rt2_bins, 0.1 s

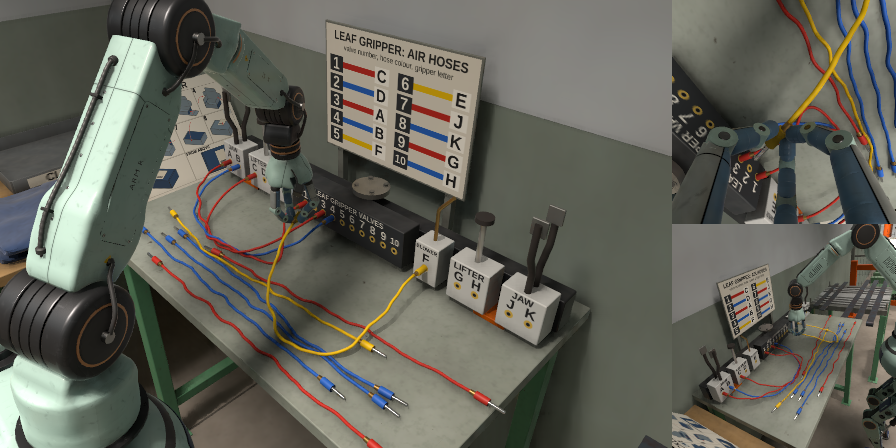R 490 176 131, 6 -2 -100, -53 85 -5, 6, tips 0 -15 145, 7 7 143, -5 7 142. Base. Camera -138 -591 752, 59 60 -54, 71 -70 0

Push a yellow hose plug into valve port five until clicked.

0 142 128 115 128 132 108 255 128 128 128 128 128 128 128 128 128 128 128 128
